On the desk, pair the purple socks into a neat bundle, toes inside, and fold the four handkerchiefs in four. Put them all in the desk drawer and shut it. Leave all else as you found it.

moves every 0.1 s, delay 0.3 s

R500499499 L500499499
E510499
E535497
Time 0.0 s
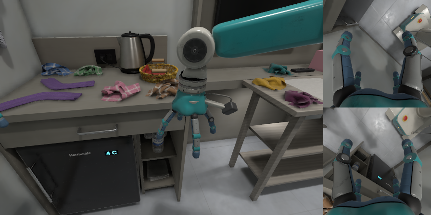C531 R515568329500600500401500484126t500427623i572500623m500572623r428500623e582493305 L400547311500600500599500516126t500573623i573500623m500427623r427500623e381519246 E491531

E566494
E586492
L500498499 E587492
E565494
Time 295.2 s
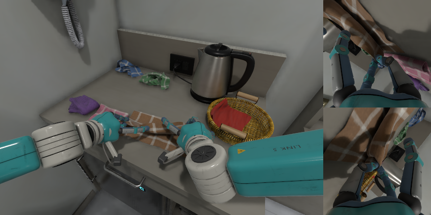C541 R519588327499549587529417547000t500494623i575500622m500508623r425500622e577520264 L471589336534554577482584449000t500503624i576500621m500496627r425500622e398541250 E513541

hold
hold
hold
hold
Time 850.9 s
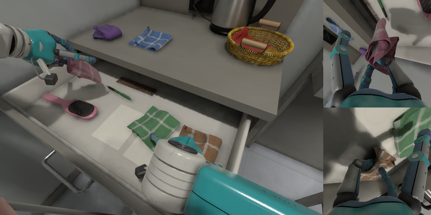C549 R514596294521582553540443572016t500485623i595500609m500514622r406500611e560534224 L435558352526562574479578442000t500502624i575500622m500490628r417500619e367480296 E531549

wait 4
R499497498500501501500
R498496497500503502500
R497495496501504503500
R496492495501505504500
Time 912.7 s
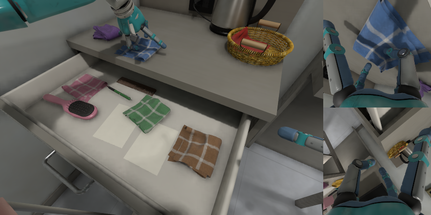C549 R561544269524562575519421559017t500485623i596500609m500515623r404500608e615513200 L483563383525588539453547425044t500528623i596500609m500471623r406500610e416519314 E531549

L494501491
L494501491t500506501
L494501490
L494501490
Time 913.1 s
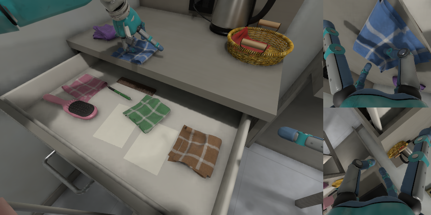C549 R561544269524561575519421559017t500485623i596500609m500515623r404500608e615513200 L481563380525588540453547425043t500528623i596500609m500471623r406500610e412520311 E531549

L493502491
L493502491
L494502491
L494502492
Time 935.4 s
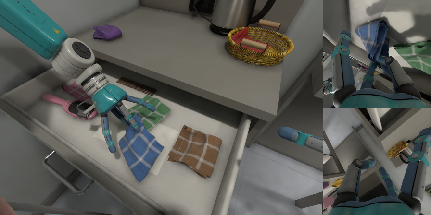C549 R561544269524562575519421559017t500485623i596500609m500515623r404500608e615513200 L483585307559571462448570549000t500504624i575500622m500492628r424500622e407490328 E531549

L499503504
L498503503500499501500
L498503503
L499503504
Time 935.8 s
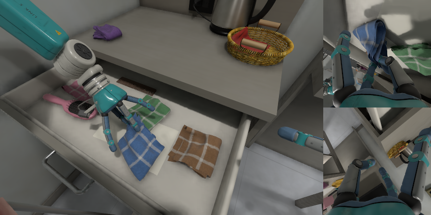C549 R561544269524562575519421559017t500485623i596500609m500515623r404500608e615513200 L482587309559571462447570548000t500504624i575500622m500492628r424500622e407491328 E531549

L498503503500499501500
L498503502
L498503502500499501500
L498503502
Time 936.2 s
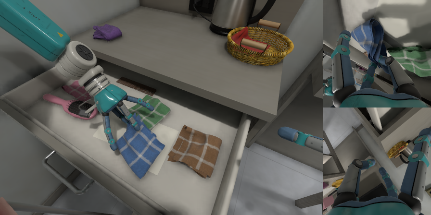C549 R561544269524562575519421559017t500485623i596500609m500515623r404500608e615513200 L482589311559572463445569547000t500504624i575500622m500492628r424500622e408492327 E531549

L499503502500499501500
L499503502500499501500
L498503503500499501500
L498503502499499501500
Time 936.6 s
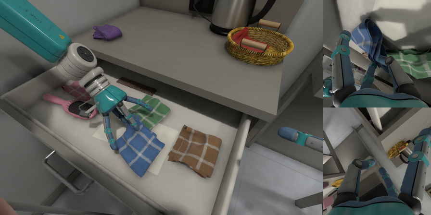C549 R561544269524562575519421559017t500485623i596500609m500515623r404500608e615513200 L481590312558573464444569546000t500504624i575500622m500492628r424500622e408493327 E531549

L499502501
L499501501
hold
hold
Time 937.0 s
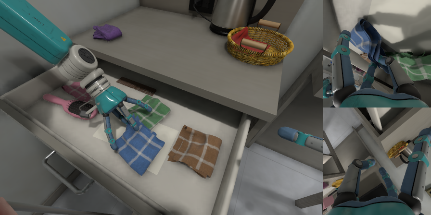C549 R561544269524562575519421559017t500485623i596500609m500515623r404500608e615513200 L480593313558573464442568545000t500504624i575500622m500492628r424500622e409494327 E531549

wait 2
L500499499500500501500
L499500499500499501500
L498500498
L497500497499499501500
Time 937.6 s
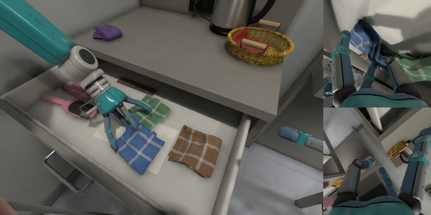C549 R561544269524562575519421559017t500485623i596500609m500515623r404500608e615513200 L480593314558573464442568545000t500504624i575500622m500492628r424500622e409494327 E531549

L497500497499498501500
L498501497499498501500
L497501496499498502500
L497501496
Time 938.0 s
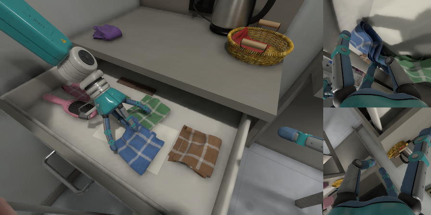C549 R561544269524562575519421559017t500485623i596500609m500515623r404500608e615513200 L480594313557574464440568543000t500504624i575500622m500492628r424500622e409494327 E531549

L498500497500499501500
L498500498499499501500
L498499499
L499499499500499500500
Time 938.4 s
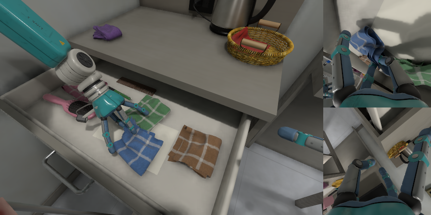C549 R561544269524562575519421559017t500485623i596500609m500515623r404500608e615513200 L478595312557574465438567541000t500504624i575500622m500492628r424500622e409494327 E531549

hold
hold
L500496499500501499500
L501493499500502499500
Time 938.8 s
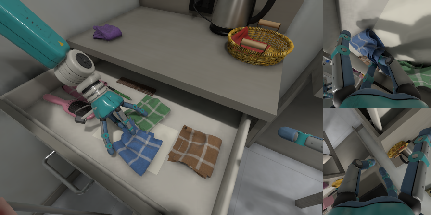C549 R561544269524562575519421559017t500485623i596500609m500515623r404500608e615513199 L478595311557575465437567539000t500504624i575500622m500492628r424500622e408494326 E531549

L502491498501503498500
L503489497501504498500
L504488496500505497500
L504487496500505497500
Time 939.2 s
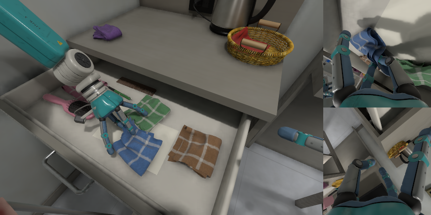C549 R561544269524562575519421559017t500485623i596500609m500515623r404500608e615513199 L478594311557574464437567540000t500504624i575500622m500492628r424500622e408493327 E531549

L503486496501505497500
L504486496501505497500
L504487495500505497500
L504488494500506496500
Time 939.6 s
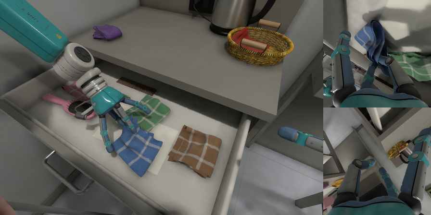C549 R561544269524562575519421559017t500485623i596500609m500515623r404500608e615513200 L480589309557572461443569545000t500504624i575500622m500492628r424500622e408491327 E531549

L505488495500506496500
L505488495499506496500
L505488494499507496500
L505489493499507497500e500500500
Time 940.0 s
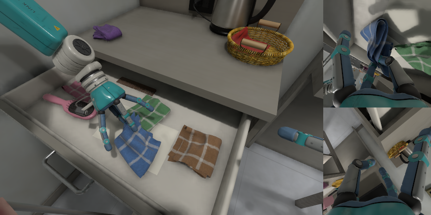C549 R561544269524562575519421559017t500485623i596500609m500515623r404500608e615513200 L481584307557570457451571550000t500504624i575500622m500492628r424500622e407488328 E531549

L506488492499507497500e500500500
L505489491499507496500e502499501
L505489492499507496500e504499502
L505489492499507496500
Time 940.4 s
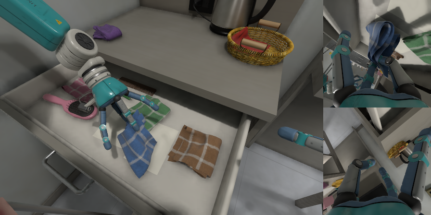C549 R561544269524562575519421559017t500485623i596500609m500515623r404500608e615513200 L484579305556566450460574553000t500504624i575500622m500492628r424500622e408488328 E531549

L506489493499508496500
L506489494499508496500
L505489494499507496500
L504489494499507496500
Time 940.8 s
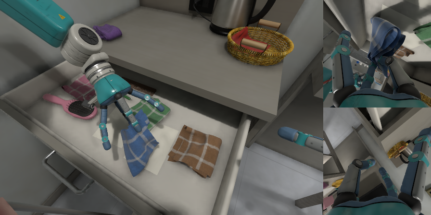C549 R561544269524562575519421559017t500485623i596500609m500515623r404500608e615513200 L486574301554562443470577556000t500504624i575500622m500492628r424500622e409487329 E531549

L504490495498507496500
L504491496498506497500
L503492497499504497500
L502494498500503498500
